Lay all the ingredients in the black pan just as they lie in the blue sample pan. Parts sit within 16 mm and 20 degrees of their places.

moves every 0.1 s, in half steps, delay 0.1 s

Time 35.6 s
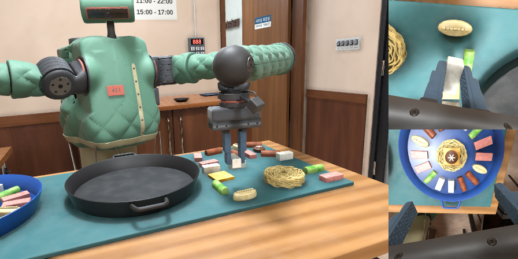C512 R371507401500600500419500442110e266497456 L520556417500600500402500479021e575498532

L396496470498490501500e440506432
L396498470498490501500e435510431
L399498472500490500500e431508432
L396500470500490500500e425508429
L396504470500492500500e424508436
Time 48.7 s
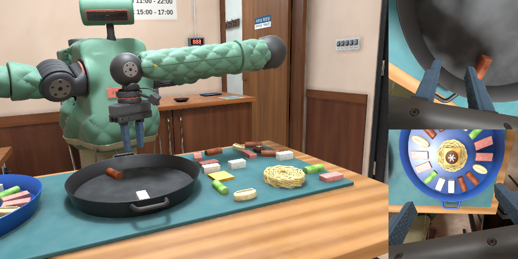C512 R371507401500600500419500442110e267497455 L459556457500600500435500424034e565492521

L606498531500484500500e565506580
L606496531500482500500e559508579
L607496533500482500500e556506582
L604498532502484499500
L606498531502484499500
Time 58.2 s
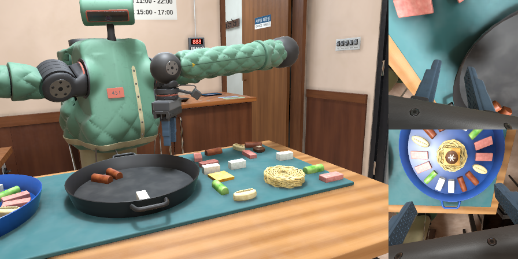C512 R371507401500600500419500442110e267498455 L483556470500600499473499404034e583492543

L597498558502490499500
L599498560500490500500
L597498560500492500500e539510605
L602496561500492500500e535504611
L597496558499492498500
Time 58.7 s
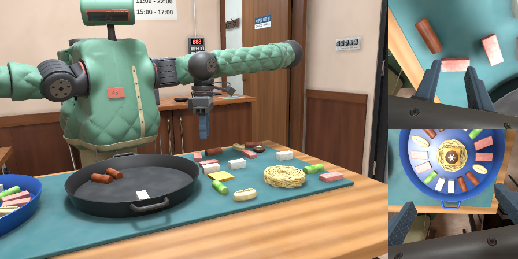C512 R371507401500600500419500442110e267498455 L509556485499600500481500402034e596494573

L599498558499490498500
L599498560502490499500
L602498561502492499500e513508608
L599502560500492500500
L597508558500492500500
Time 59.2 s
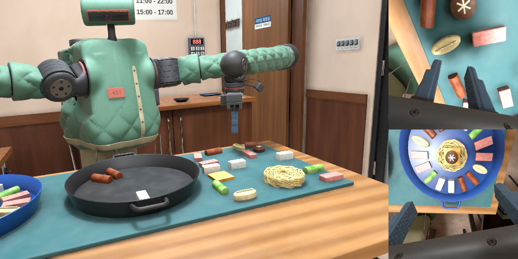C512 R371507401500600500419500442110e267498456 L535556500500600500488500401034e603497604

L585520553500492500500
L567530542499494498500
L542534526
L520532513502498499500e500508508
L505518505
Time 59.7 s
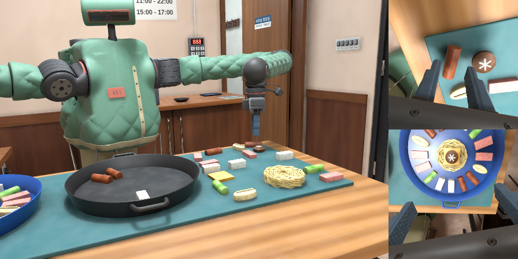C512 R371507401500600500419500442110e267498456 L552563510500600500493500400034e603502626

L501504502
hold
hold
L501516504498500501497
L501534502
L499536502
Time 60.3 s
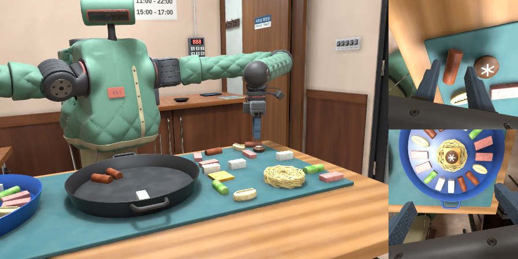C512 R371507401500600500419500442110e267498455 L553566511500600500494500400034e603502626

L499526502
L501512502499500498497
L501504502
L499502502500500500497
hold
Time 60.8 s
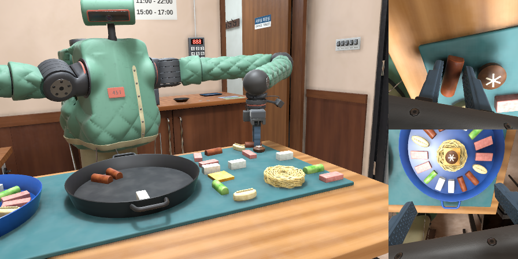C512 R371507401500600500419500442110e267498456 L553572510500600500494500400028e603505626

L501500504500500500497
hold
L501498502500500500497
hold
hold
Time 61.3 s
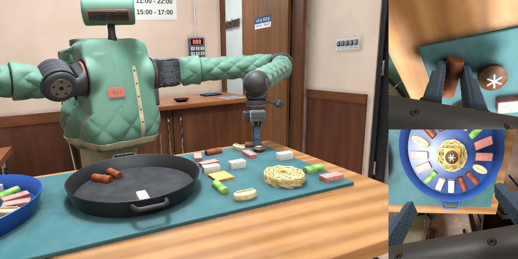C512 R371507401500600500419500442110e267498456 L553573510500600500494500400022e603505625

hold
L501472504
L501444502
L498432499e499472490
L492436492500502500500
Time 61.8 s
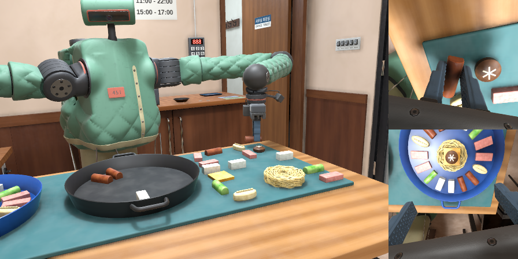C512 R371507401500600500419500442110e267498455 L553566510500600500494500400021e603503626

L480450472500506500500
L466462451500512500500
L452480430500516500500
L439490415500518500500e498488380
L436498410500520500500e492490374
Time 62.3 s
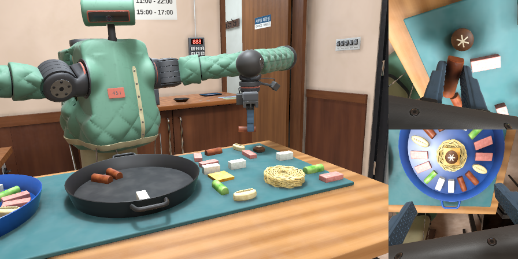C512 R371507401500600500419500442110e267498455 L544556498500600500485500401021e603498612

L433498408498520501500e483490370
L436498410498520501500
L436496412498520501500
L436496412498520501500
L436498410500520500500e463500380
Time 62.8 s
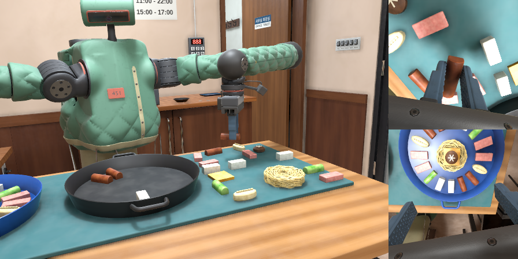C512 R371507401500600500419500442110e267498455 L527556474500600500467500406021e599495581

L435498408500520500500e457496381
L435496408498520501500e452502385
L434498410498520501500e449506392
L436498412498520501500e444506393
L436496412498520501500e438506395
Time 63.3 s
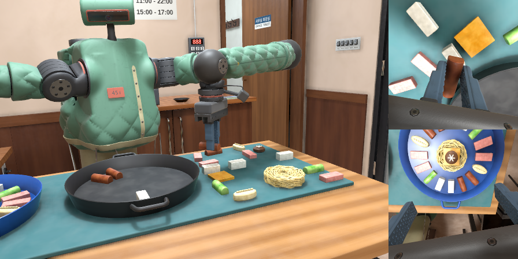C512 R371507401500600500419500442110e267498455 L510556449500600501450500413021e588495552

L436496410498520501500e435508400
L435496408498520501500e429510399
L435496408498520501500e422512399
L438500411498520501500e423512409
L436504412498520501500e417516409
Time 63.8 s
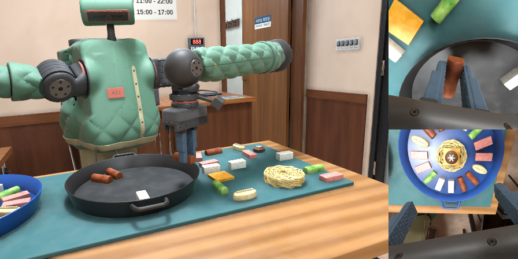C512 R371507401500600500419500442110e267498455 L493556424500600501436500423021e571495527

L446512424498516499500e422518420
L456516439498514499500e436518439
L475520463
L490518486498504501500
L499510498
